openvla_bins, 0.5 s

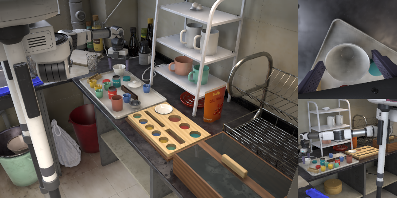R -180 -190 1753, 1 86 51, 96 13 -23, 95. Base. Camera 784, -1 -86 -51

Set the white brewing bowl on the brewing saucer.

128 128 128 128 129 127 131 128 128 128
